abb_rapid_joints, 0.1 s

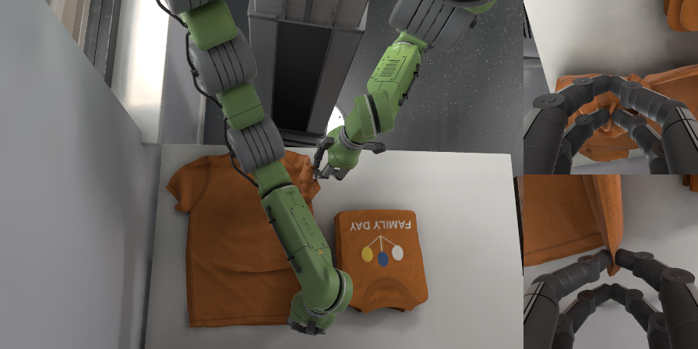R joints -35 37 6 53 138 100 99, 603 110 72, 29 -3 -96, 9 100 0, 0, tips 18 -5 147, 18 10 148, -18 4 147, -18 -5 147. L joints -20 -51 25 139 147 119 -10, 250 100 123, 21 -22 -95, 97 16 17, 0, tips 18 4 147, 18 -6 148, -18 -8 148, -18 9 148. Torso joints 745. Base. Camera 562 1 1203, -24 -4 -97, -17 99 0
T_ROB_R: MoveAbsJ [-34.9,36.9,5.7,53.3,138.3,100.0,99.0], vmax, fine, tool0;
T_ROB_R: g_MoveTo 0.0;
T_ROB_R: Set_thumb [18.3,-5.1,147.1];
T_ROB_R: Set_index [18.4,9.7,147.6];
T_ROB_R: Set_middle [-18.4,4.0,147.2];
T_ROB_R: Set_ring [-18.4,-5.4,147.0];
T_ROB_L: MoveAbsJ [-20.2,-51.0,25.1,138.6,147.3,119.3,-10.2], vmax, fine, tool0;
T_ROB_L: g_MoveTo 0.0;
T_ROB_L: Set_thumb [18.1,3.6,146.6];
T_ROB_L: Set_index [18.4,-5.8,147.5];
T_ROB_L: Set_middle [-18.4,-7.6,148.3];
T_ROB_L: Set_ring [-18.4,8.8,148.4];
Set_torso [745.4];
Set_base [0.0,0.0,0.0];

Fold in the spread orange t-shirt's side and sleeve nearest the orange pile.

T_ROB_R: MoveAbsJ [-33.5,35.4,7.0,54.9,138.6,101.1,95.0], vmax, fine, tool0;
T_ROB_R: Set_thumb [18.2,20.6,132.2];
T_ROB_R: Set_index [18.4,-26.6,124.6];
T_ROB_R: Set_middle [-18.4,-30.5,123.5];
T_ROB_R: Set_ring [-18.4,29.4,123.6];
T_ROB_L: MoveAbsJ [-26.6,-49.1,22.7,139.3,149.3,114.1,-1.9], vmax, fine, tool0;
T_ROB_L: Set_thumb [18.2,-20.7,131.5];
T_ROB_L: Set_index [18.4,30.1,123.1];
T_ROB_L: Set_middle [-18.4,31.2,122.4];
T_ROB_L: Set_ring [-18.4,-30.1,122.9];
Set_base [0.0,-0.1,0.0];
